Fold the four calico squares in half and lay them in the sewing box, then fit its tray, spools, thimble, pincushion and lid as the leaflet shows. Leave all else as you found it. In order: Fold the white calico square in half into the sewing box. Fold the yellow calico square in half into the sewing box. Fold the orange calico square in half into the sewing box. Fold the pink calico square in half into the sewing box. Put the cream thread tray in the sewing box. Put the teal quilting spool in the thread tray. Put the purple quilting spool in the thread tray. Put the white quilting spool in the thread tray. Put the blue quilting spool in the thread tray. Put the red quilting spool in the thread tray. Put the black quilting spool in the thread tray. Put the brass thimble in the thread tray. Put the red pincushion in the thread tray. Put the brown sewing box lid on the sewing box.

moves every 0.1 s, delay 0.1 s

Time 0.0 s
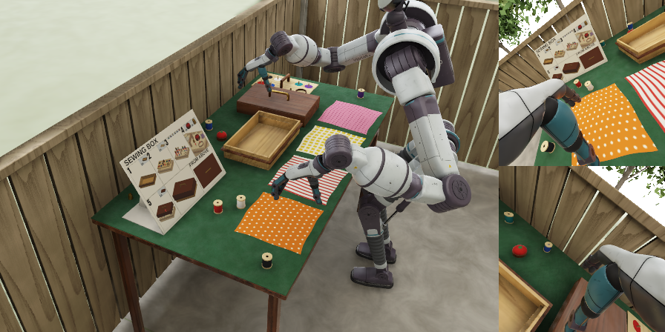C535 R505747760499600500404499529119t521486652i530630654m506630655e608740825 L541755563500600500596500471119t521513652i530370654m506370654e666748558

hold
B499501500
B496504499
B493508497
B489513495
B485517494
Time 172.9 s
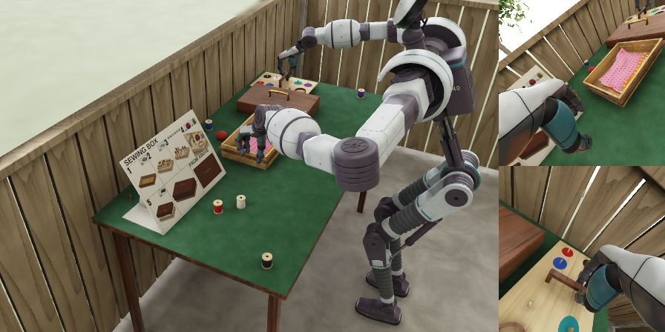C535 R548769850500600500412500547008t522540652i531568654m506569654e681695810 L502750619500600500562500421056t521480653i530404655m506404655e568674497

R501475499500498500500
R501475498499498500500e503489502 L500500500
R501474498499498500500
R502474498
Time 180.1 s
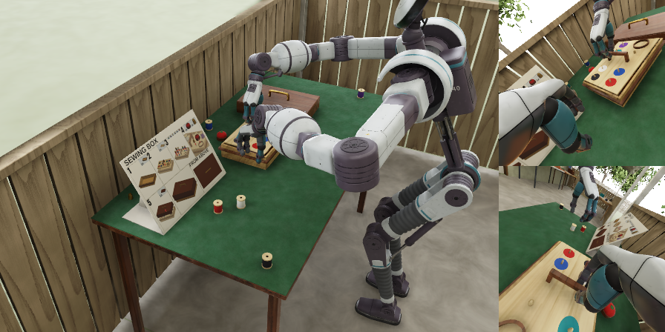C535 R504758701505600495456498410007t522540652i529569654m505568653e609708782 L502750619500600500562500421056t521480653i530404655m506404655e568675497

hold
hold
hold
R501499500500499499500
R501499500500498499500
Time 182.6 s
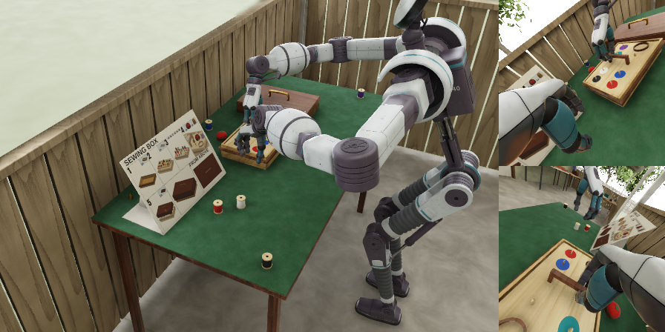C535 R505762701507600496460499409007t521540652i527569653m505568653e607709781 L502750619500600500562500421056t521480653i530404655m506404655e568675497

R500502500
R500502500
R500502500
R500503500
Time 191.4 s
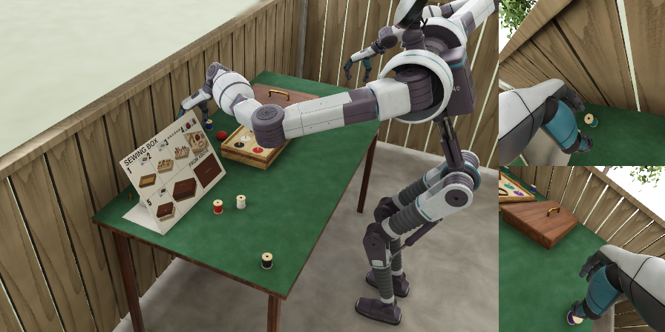C535 R639757810499600500408499539057t521519653i530597655m505597655e761650778 L438756683501600500596499529058t521481653i530403655m506403655e516700587

R520520511 L477523490e501505504
R512521507 L484524494e501506503
R507518504 L490520496e502506502
R504512502 L495514498
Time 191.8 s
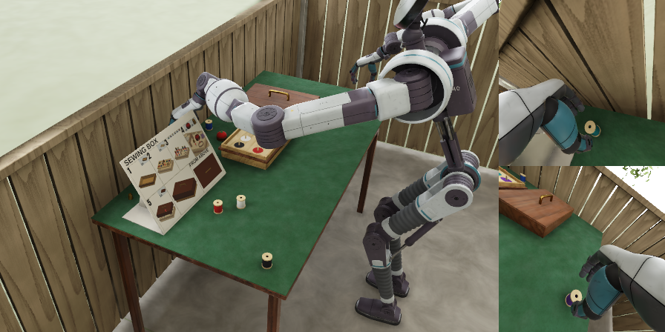C535 R646766815499600499410499544057t521519653i530597655m505597655e763650776 L429765679501600500595499531058t521481653i530403655m506403655e516702590

R501505501
L501503499
hold
hold
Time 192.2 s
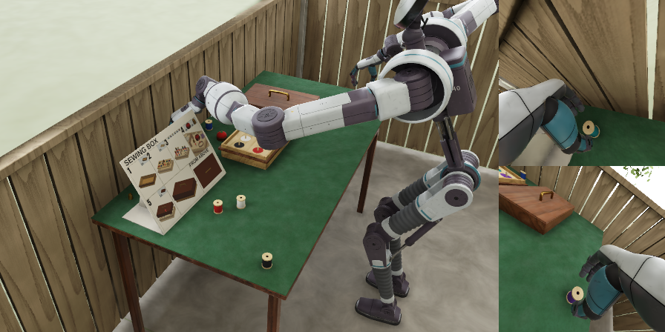C535 R647768815499600500410499544057t521519653i530597655m505597655e762651777 L428768679500600500595500531058t521481653i530403655m506403655e517703590

R500501501i500499500 L499502499
R501503503t500501500m500499500 L498504499t500499500i500501500m500501500
R501506504500501499500 L498507499t500496500i500502500
R501508504t500502500i500498500m500498500 L498509499t500498500i500501500
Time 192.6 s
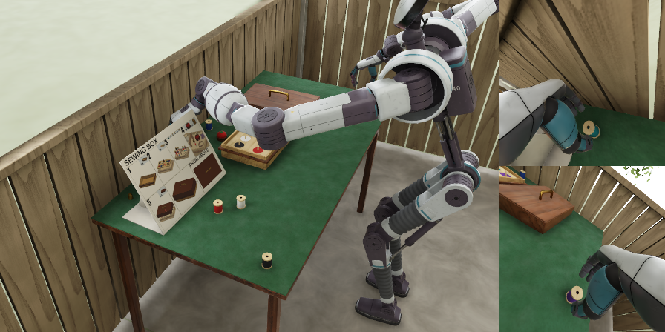C535 R647769816499600500410499544057t521519653i530597655m505597655e762651777 L428769679500600500595500531058t521481653i530403655m506403655e517704590

R500510503t501503500m500499500 L498512498t500498500i500501500m500501500
R500512501t501506500i500496500m500498500 L499513499t500495500i500504500m500503500
R500513500t500502500i500498500 L500514499t500498500i500502500
R500513500501500500500t500503500i500497500m500498500 L500513500t500497500i500502500
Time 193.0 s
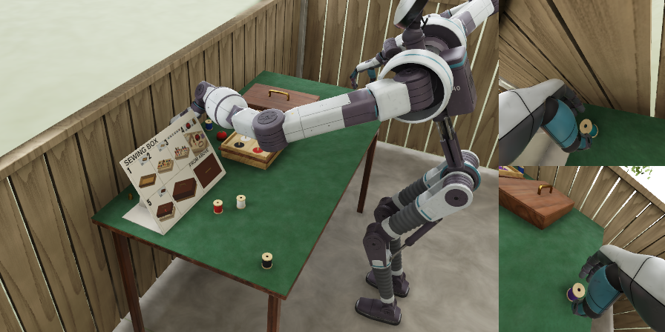C535 R647774817500600499411500545050t522524653i530594655m505594654e761653779 L427774678500600500595500531050t521476653i530406655m506405655e517706591

R501512500t500499500i500499500 L500512500t500501500m500501500
R500510500t499500500m500499500 L500510500t500501500i500501500m500501500
R500507500t500499500 L500507500t500501500m500501500
R500504500 L500504500
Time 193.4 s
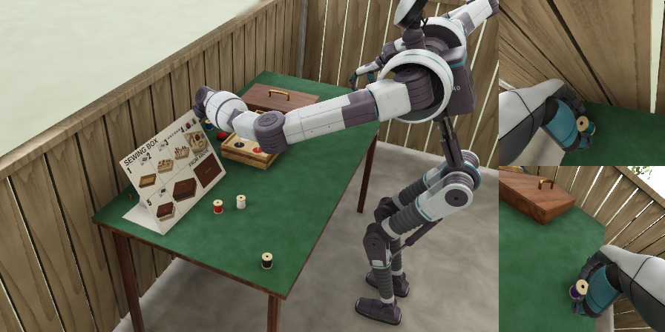C535 R647779817500600500411500545048t521524653i530592655m506593654e760656781 L427779678500600500595500531049t521477653i530408655m506407654e518709591

R500502500
L501501500
hold
Rt500502500i500498500m500498500 L500500500500499500500t500498500i500502500m500502500
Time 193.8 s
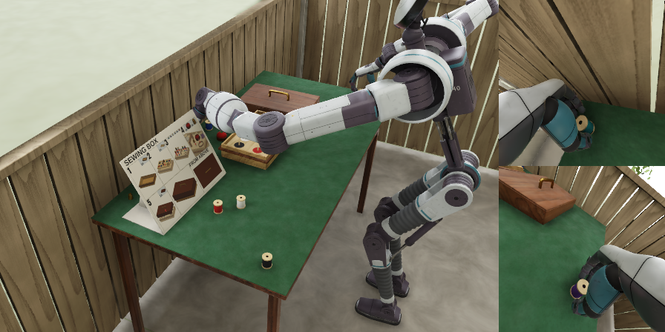C535 R647779817500600500411500545048t521523653i530592655m506593654e760657781 L428780678500600500595500531049t521477653i530408655m506407654e518709591

Rt500505500i500495500m500495500 Lt500495500i500505500m500505500
Ri500495500m500495500 Li500505500m500505500
Rt500504500i500495500m500495500 Lt500496500i500505500m500505500
Rt500504500i500495500m500495500 Lt500496500i500505500m500505500
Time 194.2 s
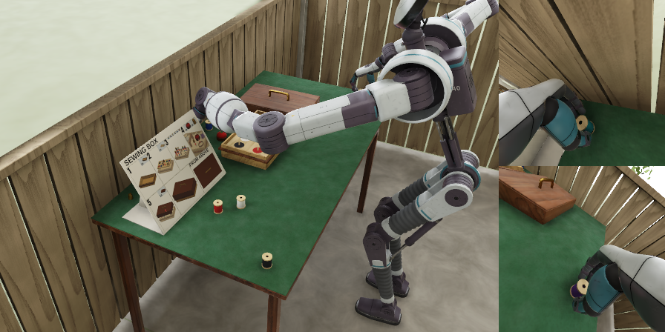C535 R647779817500600500411500545039t522527653i530587655m506588654e760657781 L427780678500600500595500532040t522473653i530413655m506412654e518709592

Rt500504500i500495500m500495500 Lt500496500i500505500m500505500
Rt500504500i500495500m500495500 Lt500496500i500505500m500505500
Rt500504500i500495500m500495500 Lt500496500i500505500m500505500
Rt500505500i500495500m500495500 Lt500495500i500505500m500505500
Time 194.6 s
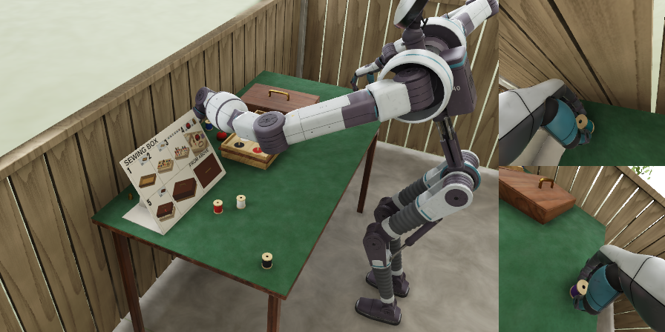C535 R647779817500600500411500545029t522532653i530581655m506581654e760657781 L427780678500600500595500532029t522468653i530419655m506419654e518709592

Rt499500500i500500499m500495500 Lt499500500i501500500m500505500
Rt500499500m500495500 Lt500501500m500505500
Rm500495500 Lt500497500i500502500m500501500
Rt500506499i500497500m500500499 Lt501491498i499506499m500500499
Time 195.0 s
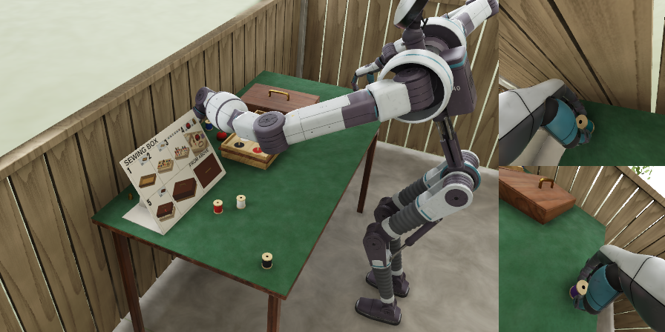C535 R647779817500600500411500545027t521531654i530581654m506576655e760657781 L427780678500600500595500532027t521469654i530419655m506424655e518709592

Rt501512498i500494500m500500499 Lt501488497i499508498m500501499
Rt501515497i500492499m500499499 Lm500502499
Rt501511497 Lt501491498
Rt501508498i500493498
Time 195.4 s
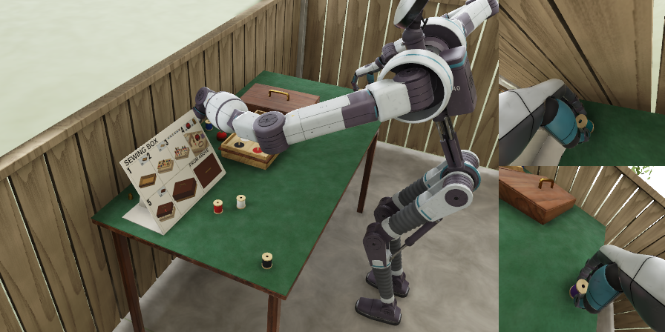C535 R647779817500600500411500545023t521535653i530581655m505576654e760657781 L427780678500600500595500532024t521466653i530420655m506423654e518709592

hold
hold
Rm501499499
hold
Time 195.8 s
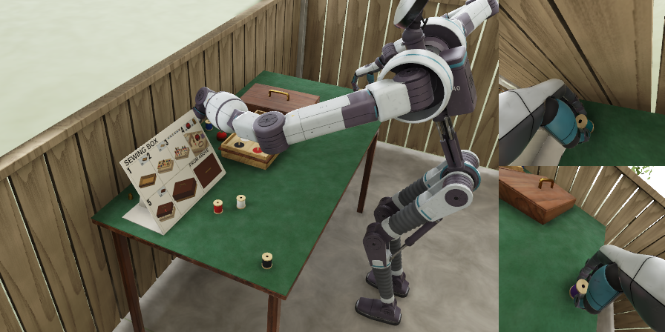C535 R647779817500600500411500545023t521534653i530580655m505575654e760657781 L427780678500600500595500532024t521466653i530420655m506423654e518709592

hold
R500495500 L500494500e498495497
R500488500 L501488501e498492496
R500479499 L502478501500501500500e497490495
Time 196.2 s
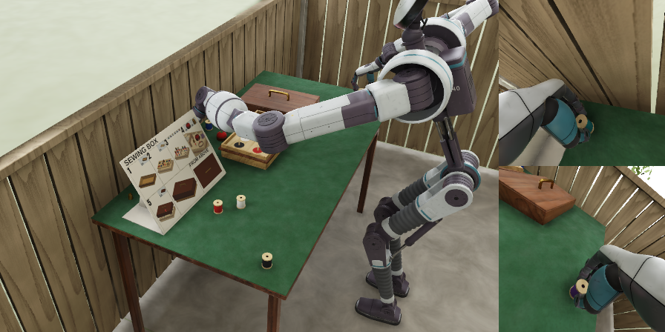C535 R647778817500600500411500545023t521534653i531580655m506576654e760657781 L427778678500600500595500532024t521466653i530420655m506423654e518708591

R498472498499500500500e505486492 L503470501e497487494
R494467496e506486491 L508466503500501500500e497486493
R489463493e505488492 L513463507500501500500e497486494
R485467490e504493495 L518466510500502500500e497488495
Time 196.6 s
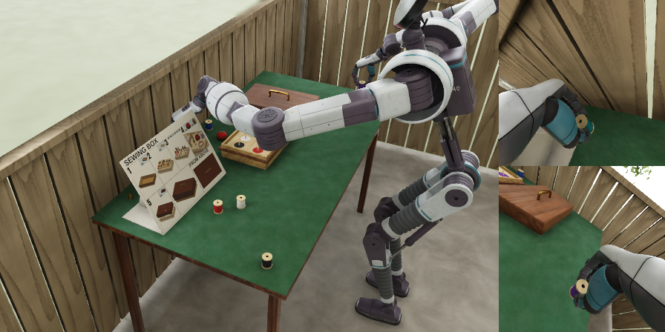C535 R646765815500600500411500545023t521534653i531580655m506576654e762651777 L430765679499600500595501530024t521466653i530420655m506423654e517703589

R481473487 L522472511500503499500t501489498i500508498m500503499e498490494
R474478485 L526478511500504499500t501488498i500509498e499492493
R468482483t503508499i499493498m500499500 L529481511500505499500t501488497i500509497
R464486482t503509498i499492498 L532485511500506499500
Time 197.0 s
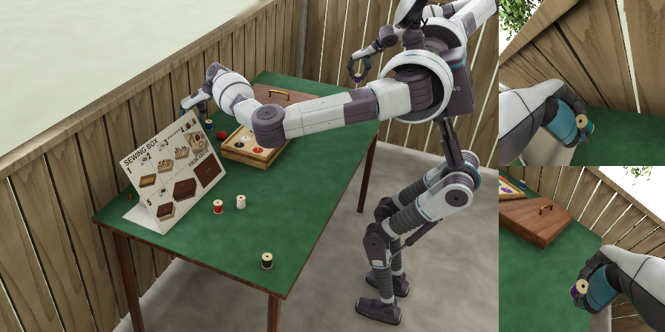C535 R636753810500600500411500545023t521534653i531580655m506576654e762650777 L440753684499600501597501526023t521466653i530420655m505423654e516699586

R462488481t503511498m500498500 L534489511500506499500
R462490481t502512497i499491497 L535493511499507500500
R463493482 L536496512499508499500e500498495
R464495483t501510498i500492498 L536499514500510499500e500499495
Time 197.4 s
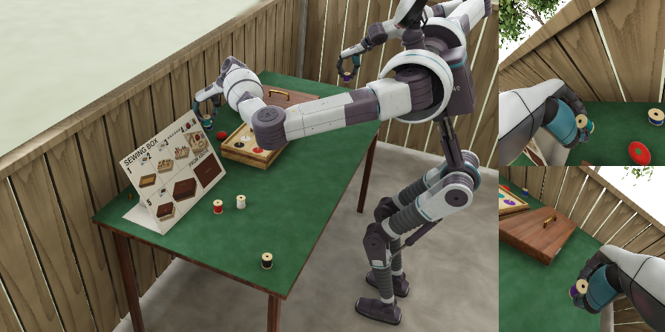C535 R620749801500600499411501545023t522534653i530580655m506575654e754657785 L455749689499600500599501516023t521466653i530421655m505423654e516698582

R465496483t501511497i500491497 L536499515500512499500e501501495
R465496483i500490497 L538501516500513499500e501502497
R465497483t501508498i500492498m500500499 L538500517500513499500e501502498
R466498484 L538501518500513499500e501503501
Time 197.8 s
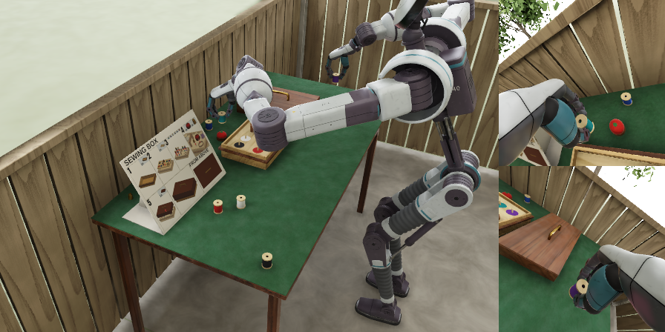C535 R605747794500600499411501545023t522534653i530580654m506575654e742665795 L472749695499600500600501498023t521466653i530421655m505423654e516698580

R466498485 L538500519500513499500e500502503
R467499484m500499500 L537501519500513499500e500502504
R467499483 L536501519500513499500t502489498e500503506
R468499483 L534501520500512500500t502488498e499503508
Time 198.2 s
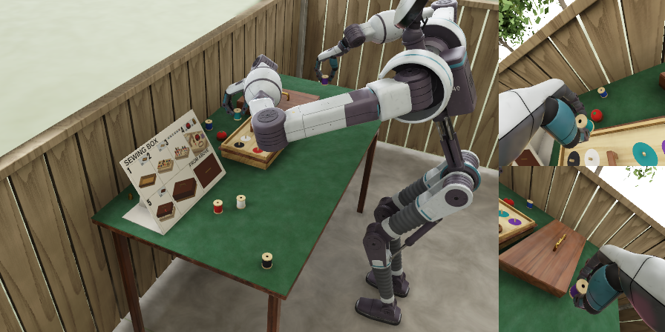C535 R591746787500600499411501545023t522534653i530581655m506576654e727673803 L488749703499600500598501478023t521466653i530421655m505423654e517700581

R470500484501499500500 L533505521500511500500t502490498i499508498e499505511
R471500485 L531511521500510499500t502491498i499507498e500507513
R472499485 L529516520500508499500e502510514
R476500486 L526519519501507499500e502511513
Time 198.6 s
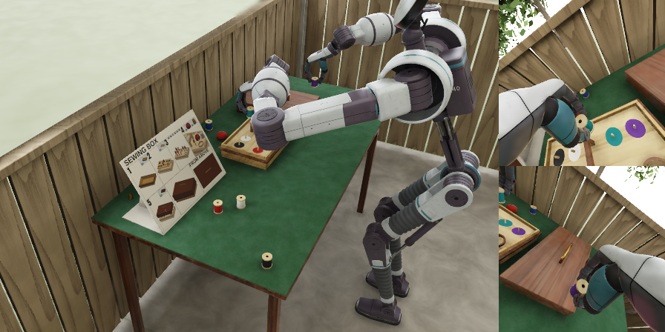C535 R578746780500600500411501545023t522534653i530581655m506576654e711680808 L502752712499600499593500463024t521466653i530421655m505424654e516701586

R481500488 L520517516501506500500m501502499
R487500492 L514513510500504500500
R492499496 L509506506500503500500
R497500498 L504503503
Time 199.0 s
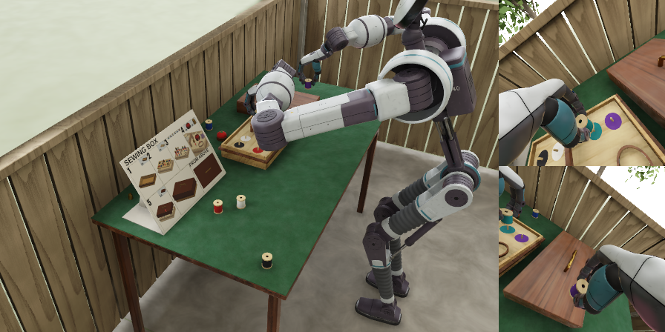C535 R570746776500600500411501545023t522534653i530581655m506576654e701684810 L510759718499600500590500456024t521466653i530421655m506424654e517706591

L501501501
hold
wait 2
L499501499
L498502498
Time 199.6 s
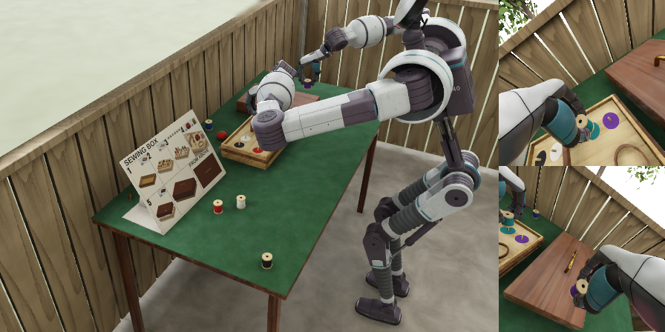C535 R570746775500600500411500545023t522534653i530581655m506576654e700684810 L510759719499600500589500455024t521466653i530421655m506424654e517706592

L498503499
L499504500
L500504500
L500504500
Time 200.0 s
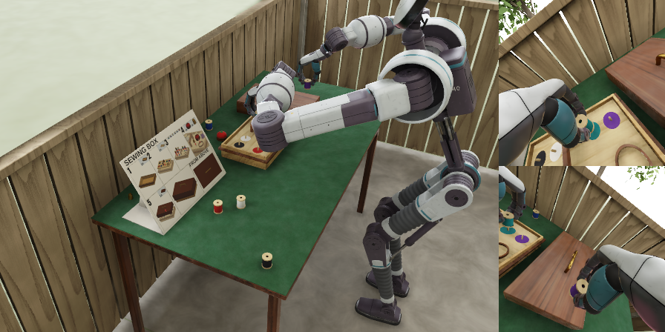C535 R570746775500600500411500545023t522534653i530581655m506576654e700684810 L510760718499600500589500455024t521466653i530421655m506424654e517707591

L500505500
L500505500
L500504500
L500504500
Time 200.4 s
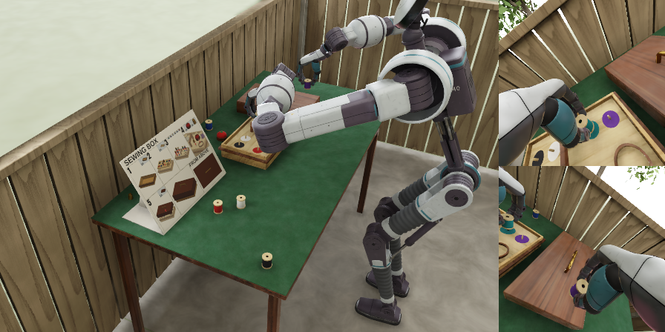C535 R570746775500600500411500545023t522534653i530581655m506576654e700684810 L510762718500600500589500455024t521466653i530421655m506424654e518708591

L500505500
L500504500
L500504500
L500504500
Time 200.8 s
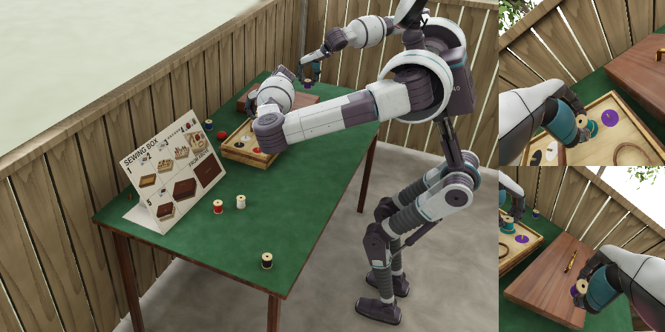C535 R570746775500600500411500545023t522534653i530581655m506576654e700684810 L510764718500600500589500455024t521466653i530421655m506424654e518709591

L500505500
L500505500
L500505500
L500504500
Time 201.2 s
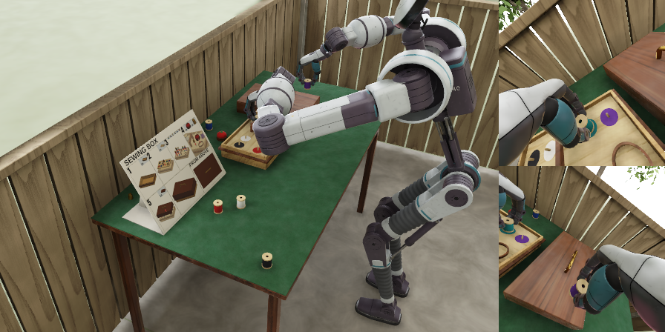C535 R570746775500600500411500545023t522534653i530581655m506576654e700684810 L510766718499600500589500455024t521466653i530421655m506424654e518710591

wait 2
Lt501493499i500506499m500501500
Lt500498500i500502500
Lt500501500i499500500m500499500
Li500499500
Lt500501500m500499500
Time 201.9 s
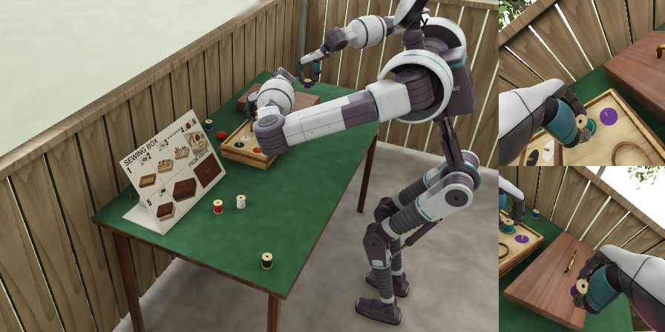C535 R570746775500600500411500545023t522534653i530581655m506576654e700684810 L510767718499600500589501455025t521467654i530420655m506423654e519710591

L500501500t500501500i500499500m500499500
Lt500503500i500497500m500497500
Lt500506500i500493500m500491500
Lt500508500i500491500m500488500
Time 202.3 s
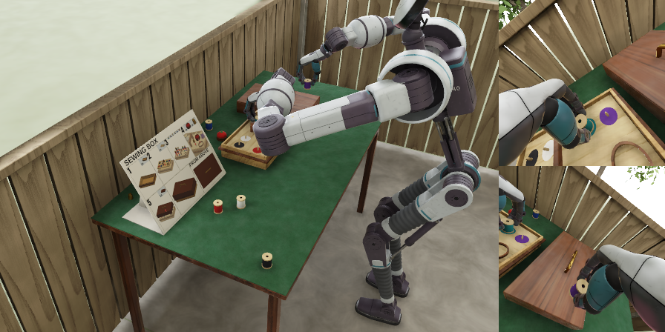C535 R570746775500600500411500545023t522534653i530581655m506576654e700684810 L510767718499600500589500455029t521469654i530418655m506421654e519711591

Li500492500m500490500
Lt500503500m500494500
hold
hold
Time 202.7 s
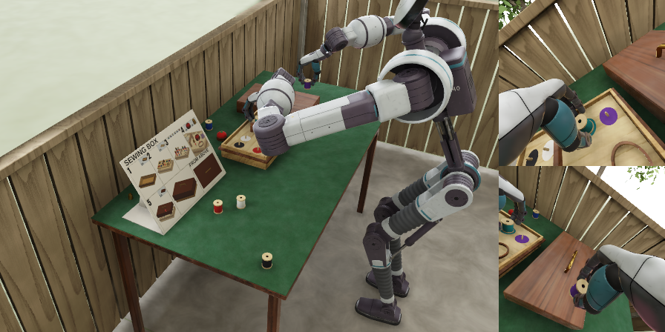C535 R570746775500600500411500545023t522534653i530581655m506576654e700684810 L510767718499600500589500455048t521476654i530408655m506409654e519711591

hold
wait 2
R498500498 L500493499e498493499
R496500496500501500500 L500484499e497489499
R493500493 L500475499e496487499
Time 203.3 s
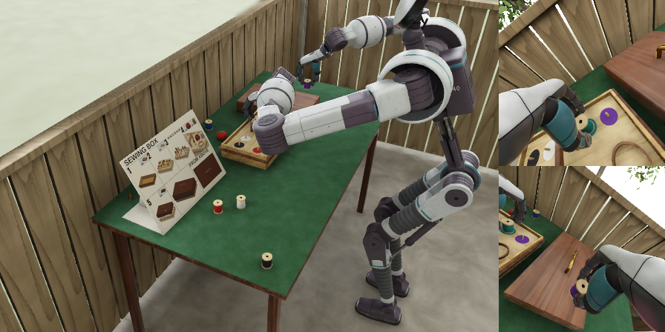C535 R569746775500600500411500545023t522534653i530581655m506576654e699684810 L510765718499600500589501455049t521477654i530408655m506408654e518710591

R490500489 L499472497500500499500e496487497
R483499485 L496471484t501502500i500498500m500497500e496484484
R477499481e468506503 L493474469t501500500i500500499m500499500
R474500479e465508502 L491481456t500503500i500497500m500497500
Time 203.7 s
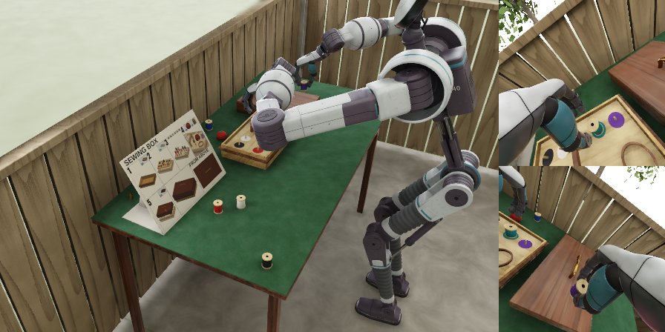C535 R563746770500600499411500546023t522534653i530581655m506576654e692687811 L509753714500600500589500455051t521477654i530407655m506406655e517704588

R474499479501500500500e463510500 L490487449t500504500i500496500m500497500
R475501479e463511498 L491493449
R475501480e464510497 L492498452
R475501481e465509496 L493501454
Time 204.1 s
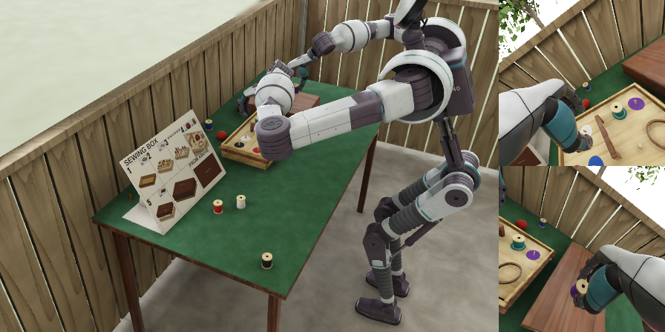C535 R552746760500600500411500546023t522534653i530581655m506576654e676691811 L505748692500600500589500455057t521481654i530403655m506403655e519698567

R474502480e465508496 L494503453
R474502480 L494501453500500500500
R475502479 L494502452
R476502481501500501500 L495502452
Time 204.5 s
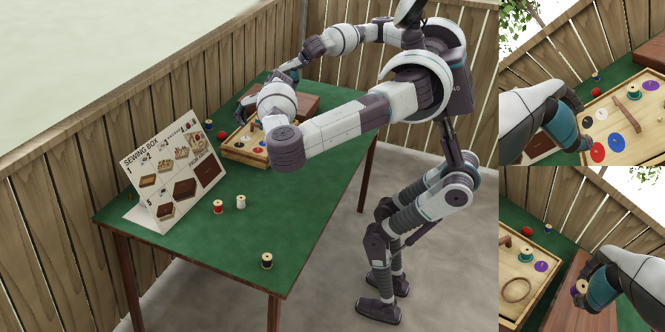C535 R543747753500600500411501546023t522534653i530581655m506576654e661694809 L503749675500600500589500455058t521481654i530403655m506403655e526695546

R476503482 L495502452
R478503483 L495503452e528484455
R480503484 L495504452e529482458
R482503486e477502492 L495503453
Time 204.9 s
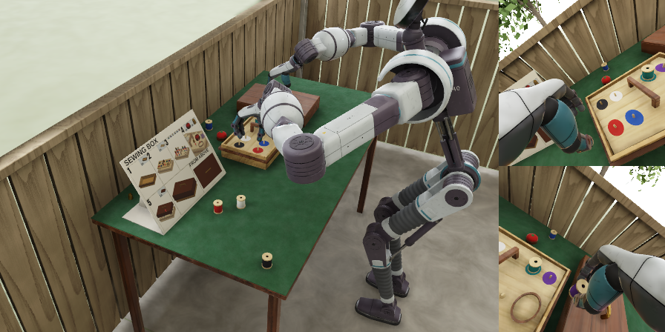C535 R531748744500600500411500546023t522534653i530581655m506576654e647698805 L500750651500600500589500455058t521481654i530403655m506403655e538690526

R484504487 L494503453
R485503488 L494505452
R487505488 L495507452
R488504490 L494508452
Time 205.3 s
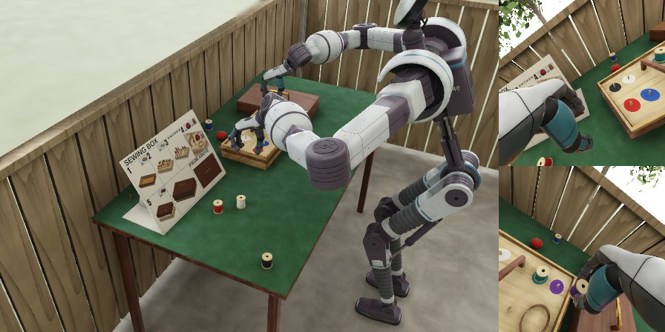C535 R524750738500600500411500546023t522534653i530581655m506576654e638700802 L498752631500600500589500455058t521481654i530403655m506403655e552683510

R489505491 L494509452
R489506491 L494511453
R490506492 L494513454
R491507493e490501495 L493515456
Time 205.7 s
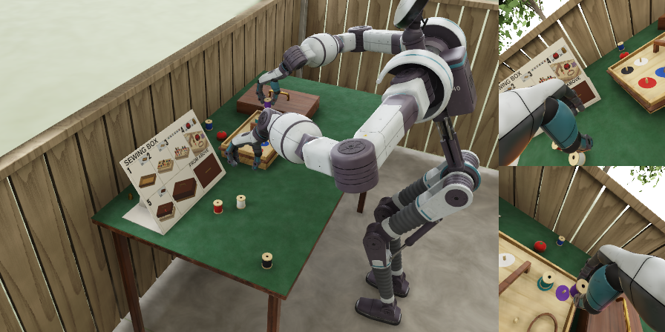C535 R519752734500600500411500546023t522534653i530581655m506576654e632702798 L495757610500600500589500455058t521481654i530403655m506403655e567676498

R492508494 L492516459
R494509496 L493518466
R496510497 L494519474
R498508498500499500500 L496515483
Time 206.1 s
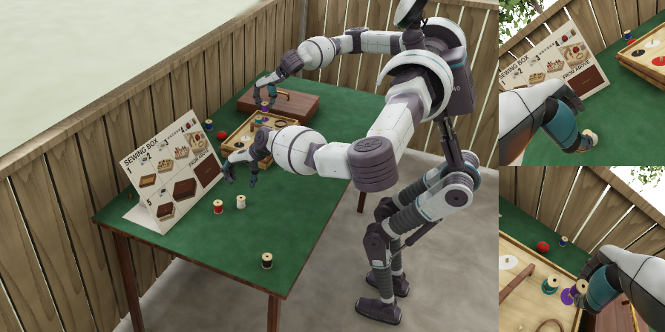C535 R516756732500600500411500546023t522534653i530581655m506576654e628703796 L493764594500600501589500455058t521481654i530403655m506403655e576671492

R499506499 L497510490
L499505496
hold
L500500499
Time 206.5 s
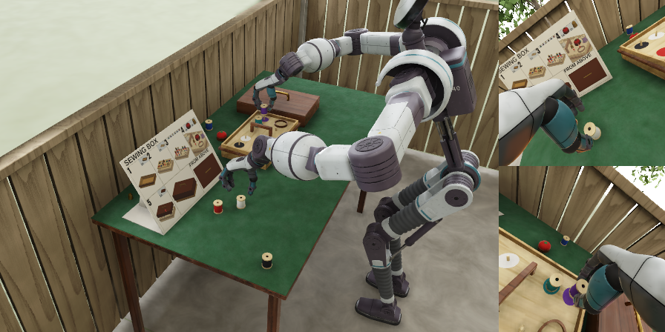C535 R516758732500600500411500545023t522534653i530581655m506576654e628705796 L492768590500600501589500455058t521481654i530403655m506403655e578670491

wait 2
R501501500500500502500 L500502500
R502501501501500503500 L500505500
R502503501 L500506500499500501500
R500503500500500501500 L500505500
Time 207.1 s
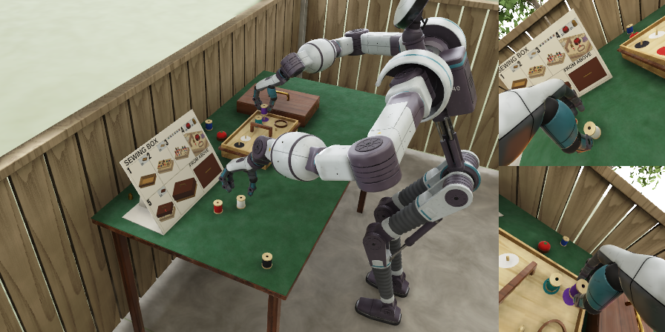C535 R516758732498600501411498545023t522534653i530581655m506576654e629705796 L492769590500600501589500455058t521481654i530403655m506403655e578670491

R500505499 L500505500
R500504500 L499506500
R500504500 L499506501
R500504500 L500505501
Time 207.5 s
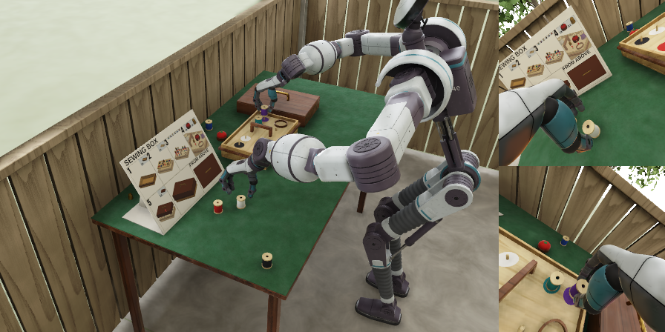C535 R516760732497600501411497545023t522534653i530581655m506576654e630707796 L491771589499600500589500455058t521481654i530403655m506403655e577671492

R500505500 L500505500
R500504500 L500506500
R500504500 L500506500
R500504500 L501506500
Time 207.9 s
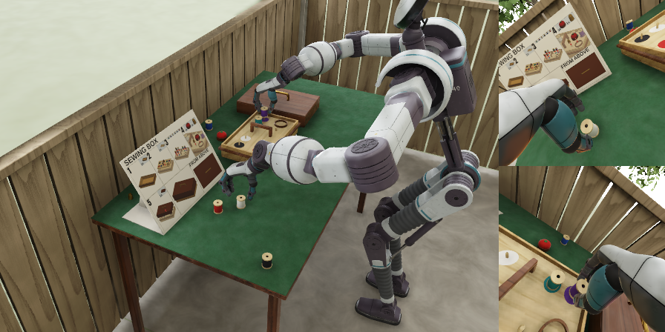C535 R516761732497600501411497545023t522534653i530581655m506576654e630707796 L491774590499600500589500455058t521481654i530403655m506403655e576672492

R500505500 L501506500
R500504500 L500506500
R500504500 L500505499
R500504500 L500505499
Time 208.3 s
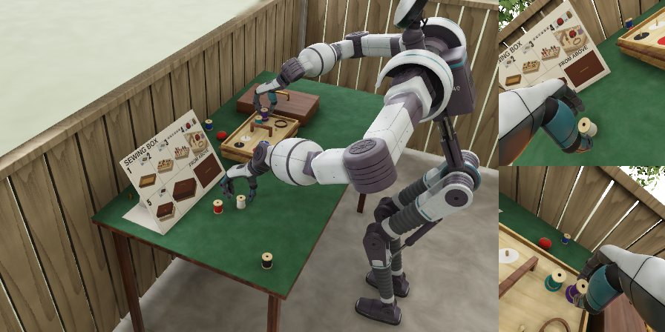C535 R516763732497600501411497545023t522534653i530581655m506576654e630709796 L491776590499600500589500455058t521481654i530403655m506403655e575672493

R500504500e499499500 L500506500
R500504500e499498500 L500506501
R500504500 L499505500
R500504500 L499504500
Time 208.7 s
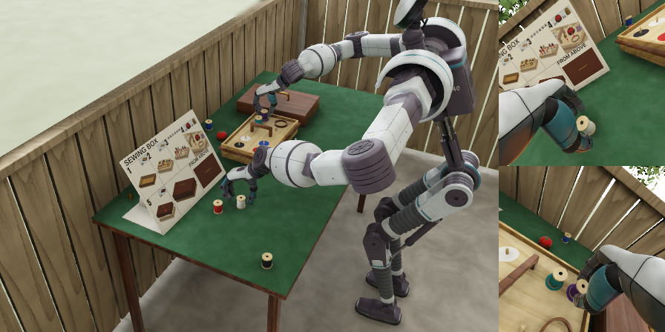C535 R516765732497600501411497545023t522534653i530581655m506576654e630708796 L492778590500600500589500455058t521481654i530403655m506403655e574673493

L500503500
hold
R500501500
hold
Rt501506499i499495498m500500501 Lt500496500i500502500m500502500
Rt500502500i500498500m500500501 Lt500493500i500505500m500505500
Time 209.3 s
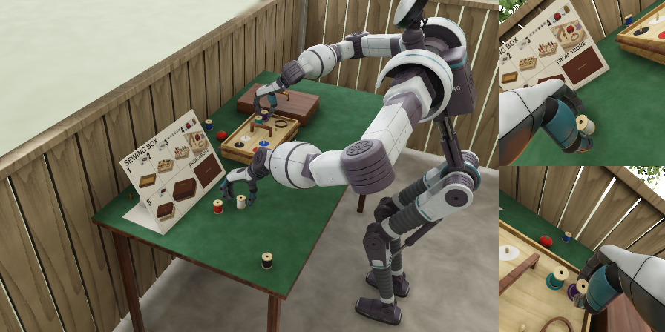C535 R516766732497600501411497545023t522534653i530580655m506576654e630709795 L491780589499600500589500455058t521481654i530403655m506403655e574673493

Rt500499500i500501500m500500499 Li500505500m500505500
Rm500501499 Lt500495500i500506500m500505500
Rt500499500i500501500 Lt500495500i500506500m500505500
Rt500499500i500501500m500502500 Li500506500m500505500
